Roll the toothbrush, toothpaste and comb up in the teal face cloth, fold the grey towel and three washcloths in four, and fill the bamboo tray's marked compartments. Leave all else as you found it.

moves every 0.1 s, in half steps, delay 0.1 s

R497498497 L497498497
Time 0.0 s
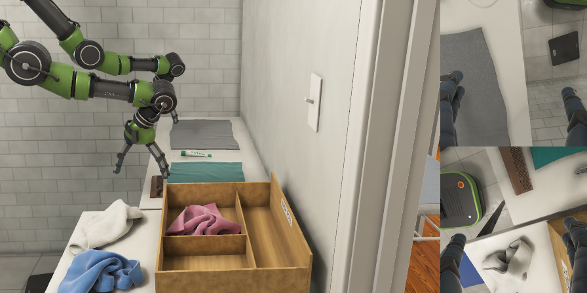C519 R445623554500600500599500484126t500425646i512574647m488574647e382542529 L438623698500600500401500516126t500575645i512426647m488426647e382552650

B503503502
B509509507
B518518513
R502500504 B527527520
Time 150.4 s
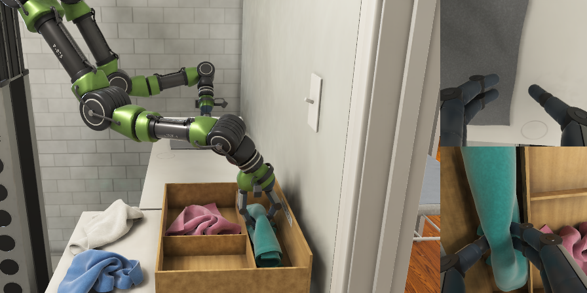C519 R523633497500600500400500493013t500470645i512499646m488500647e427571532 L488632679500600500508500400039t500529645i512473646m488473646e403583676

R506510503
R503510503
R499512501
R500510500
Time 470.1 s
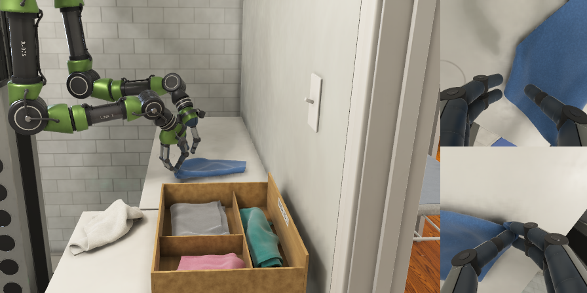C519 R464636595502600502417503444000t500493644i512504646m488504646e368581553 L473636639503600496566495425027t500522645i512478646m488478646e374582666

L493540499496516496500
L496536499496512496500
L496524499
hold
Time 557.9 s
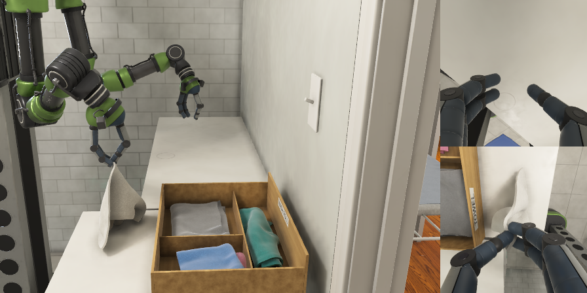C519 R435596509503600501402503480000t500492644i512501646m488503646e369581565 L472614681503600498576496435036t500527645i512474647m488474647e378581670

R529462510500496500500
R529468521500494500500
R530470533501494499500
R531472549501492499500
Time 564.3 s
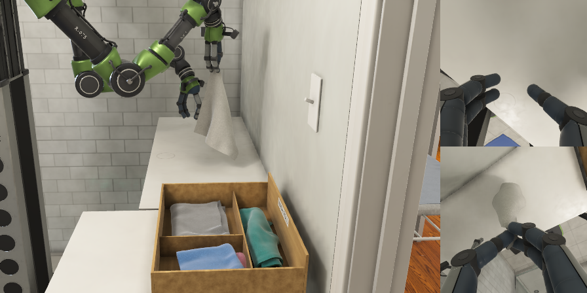C519 R496560628501600503464503407000t500492644i512501646m488502646e430560582 L472615681503600498576496435036t500527645i512474647m488474647e377581669

hold
hold
hold
hold
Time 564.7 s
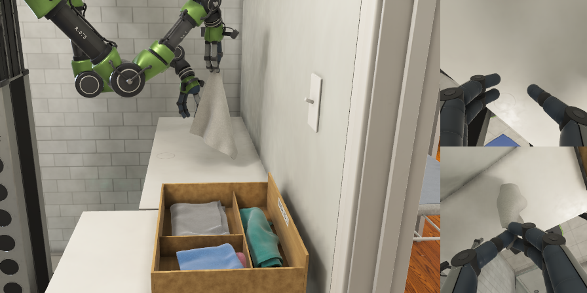C519 R496560628501600503464503407000t500492644i512501646m488502646e430560582 L472615681503600498576496435036t500527645i512474647m488474647e377581669

hold
hold
hold
hold
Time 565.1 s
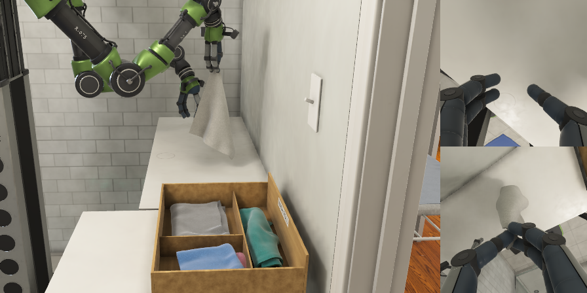C519 R496560628501600503465503407000t500492644i512501646m488502646e430560582 L472615681503600498576496435036t500527645i512474647m488474647e377581669

hold
hold
hold
hold
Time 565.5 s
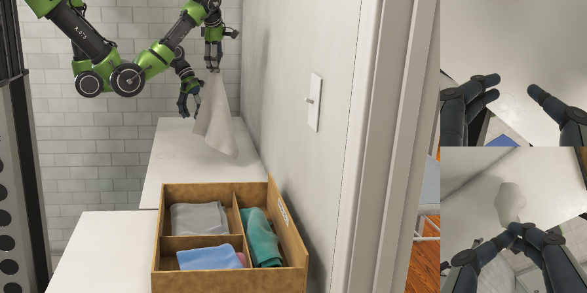C519 R496559628501600503465503407000t500492644i512501646m488502646e430560582 L472615681503600498576496435036t500527645i512474647m488474647e377581669

hold
hold
hold
hold
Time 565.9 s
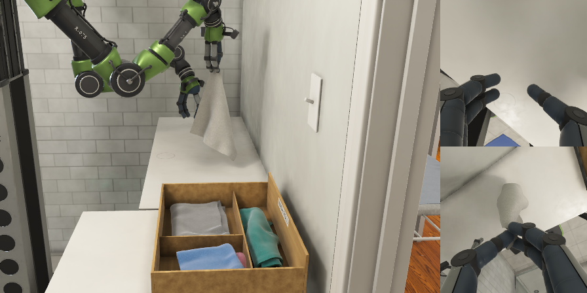C519 R496559628501600503465503407000t500492644i512501646m488502646e430560582 L472615681503600498576496435036t500527645i512474647m488474647e377581669

hold
hold
hold
hold
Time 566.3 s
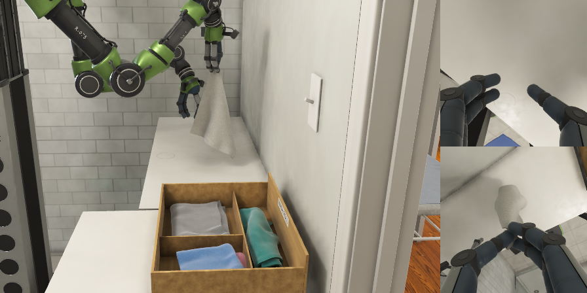C519 R496559628501600503465503407000t500492644i512501646m488502646e430560582 L472615681503600498576496435036t500527645i512474647m488474647e377581669

hold
hold
hold
hold
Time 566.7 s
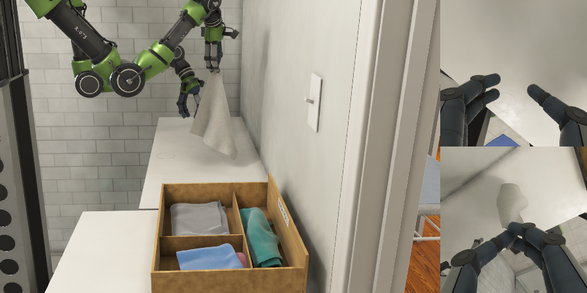C519 R496560628501600503465503407000t500492644i512501646m488502646e430560582 L472615681503600498576496435036t500527645i512474647m488474647e377581669

hold
hold
hold
hold
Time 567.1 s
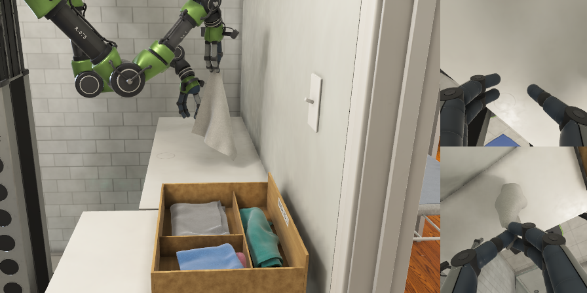C519 R496559628501600503465503407000t500492644i512501646m488502646e430560582 L472615681503600498576496435036t500527645i512474647m488474647e377581669

hold
hold
hold
hold
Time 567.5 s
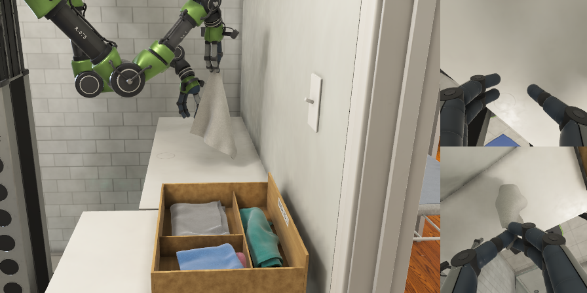C519 R496560628501600503465503407000t500492644i512501646m488502646e430560582 L472615681503600498576496435036t500527645i512474647m488474647e377581669

hold
hold
hold
hold
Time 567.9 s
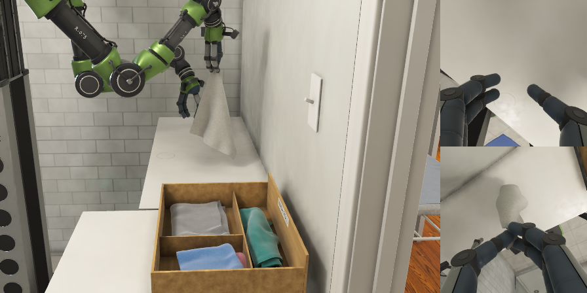C519 R496560628501600503465503407000t500492644i512501646m488502646e430560582 L472615681503600498576496435036t500527645i512474647m488474647e377581669

hold
hold
hold
hold
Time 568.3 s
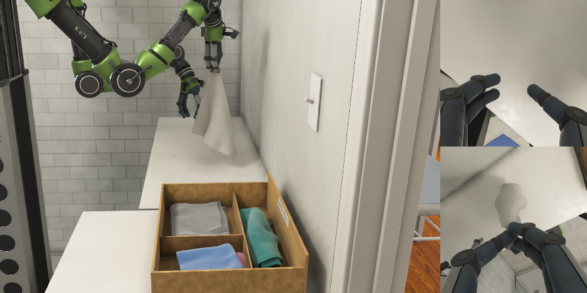C519 R496559628501600503465503407000t500492644i512501646m488502646e430560582 L472615681503600498576496435036t500527645i512474647m488474647e377581669

hold
hold
hold
hold
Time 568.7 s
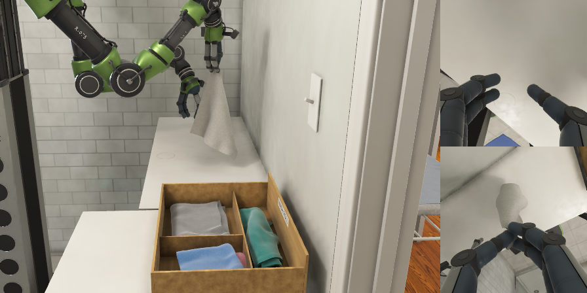C519 R496560628501600503465503407000t500492644i512501646m488502646e430560582 L472615681503600498576496435036t500527645i512474647m488474647e377581669

hold
hold
hold
hold
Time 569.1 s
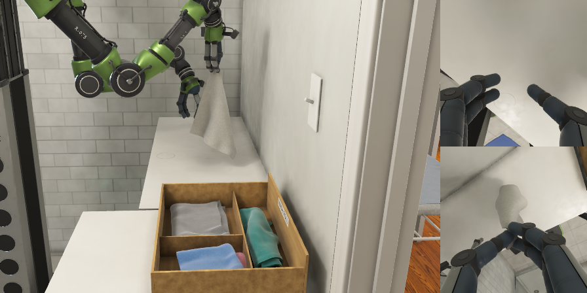C519 R496559628501600503465503407000t500492644i512501646m488502646e430560582 L472615681503600498576496435036t500527645i512474647m488474647e377581669

hold
hold
hold
hold
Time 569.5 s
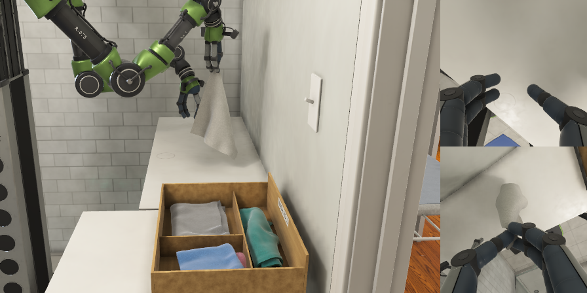C519 R496559628501600503465503407000t500492644i512501646m488502646e430560582 L472615681503600498576496435036t500527645i512474647m488474647e377581669

hold
hold
hold
hold
hold
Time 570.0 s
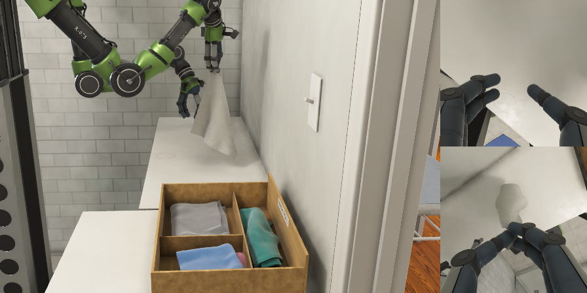C519 R496560628501600503465503407000t500492644i512501646m488502646e430560582 L472615681503600498576496435036t500527645i512474647m488474647e377581669

hold
hold
hold
hold
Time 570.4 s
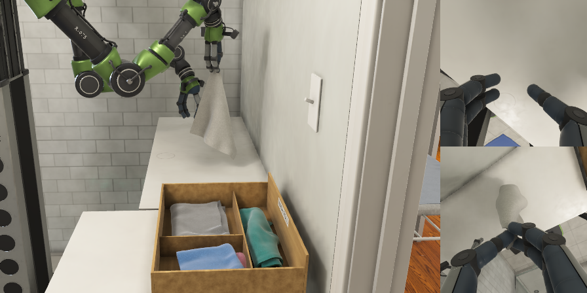C519 R496559628501600503465503407000t500492644i512501646m488502646e430560582 L472615681503600498576496435036t500527645i512474647m488474647e377581669

hold
hold
hold
hold
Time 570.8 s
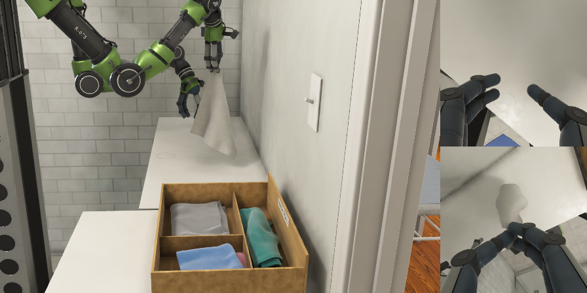C519 R496560628501600503465503407000t500492644i512501646m488502646e430560582 L472615681503600498576496435036t500527645i512474647m488474647e377581669

hold
R492498509500504500500 L492496506m500501500
R488498522501508499500 L484492515500502500500t500499500i500501500
R483498533501510499500 L477490525
R481498539501510499500 L473488530500504500500
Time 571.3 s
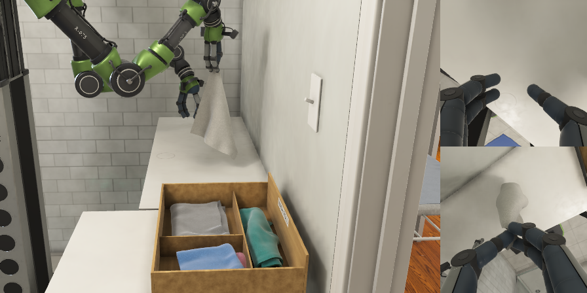C519 R496560629502600503463503407000t500492644i512501646m488502646e429561583 L472614682503600498576496435036t500527645i512474647m488474647e377581669

R478498542500512500500 L473488532
R477498546501514501500 L472488534500504500500
R475500548501516501500 L471488535
R473500551501516499500 L468486541501504501500
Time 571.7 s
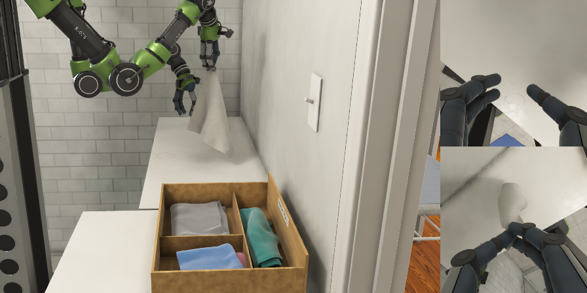C519 R493559637502600503456504410000t500492644i512501646m488502646e427561586 L467612688503600497574496433034t500526645i512475647m488475647e375581670

R470502557501516499500 L467486545
R466502561500516500500 L463486550
R464504567500518500500 L462484557500502500500
R464506567500518500500 L462484557500504500500
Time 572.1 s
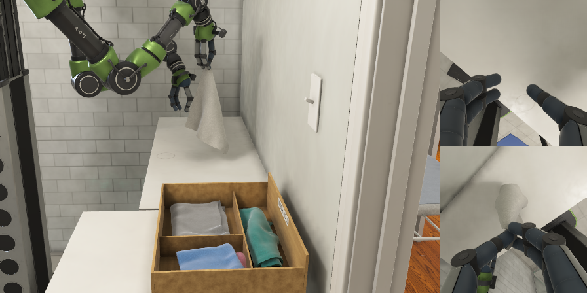C519 R488560646502600503448504415000t500492644i512501646m488502646e424561591 L462610696503600498573496432034t500526645i512475647m488475647e375581670

R473512551501516499500 L467486545
R484520526501512499500 L472492528
R501536493501510499500 L478494512
R517548467500508500500 L483496501
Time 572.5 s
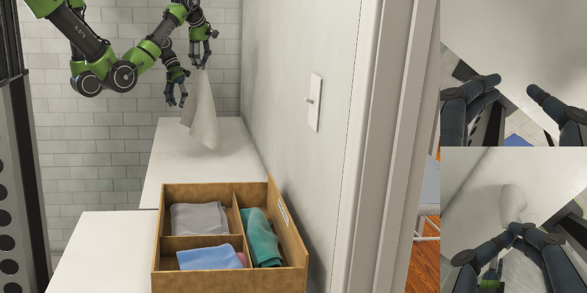C519 R483562656502600503440504420000t500492644i512501646m488502646e420561595 L456608704503600497572496431034t500526645i512475647m488475647e374581671

R525556452500506500500 L488498489
R527558446500504500500 L491498481
R527558446500504500500 L492500474
R527556446500504500500 L493498466
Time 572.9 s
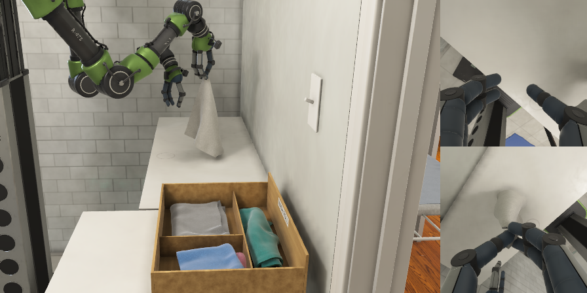C519 R487571650502600503437504423000t500492644i512501646m488502646e418565590 L454608704503600498572496431034t500526645i512475647m488475647e373582670

R527556446500504500500 L494498462
R526556445501504499500 L494498459
R526558445501506499500 L495500458
R526560445 L496500456
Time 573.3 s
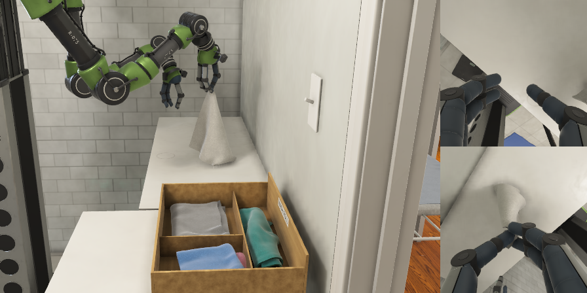C519 R492581641502600503435504424000t500492644i512501646m488502646e417568584 L453608698502600498572497431034t500526645i512475647m488475647e370582668

R527560446500504500500 L496502453
R526560445499504499500 L496502453
R524558446499506499500 L496502453
R523558445 L496502451
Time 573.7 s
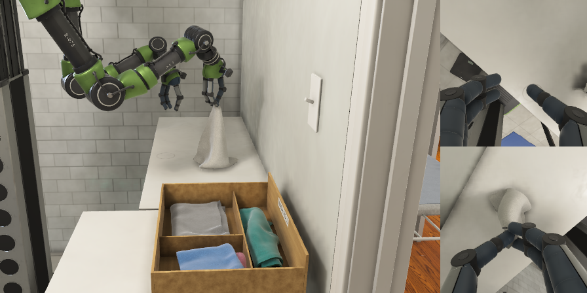C519 R497592632502600503433504426000t500492644i512501646m488502646e415571578 L453609690502600498572497431034t500526645i512475647m488475647e366582666

R520556445500506500500 L498504449
R519556444 L499504448
R519554444501506499500 L497504446
R516554444501506499500 L499504445
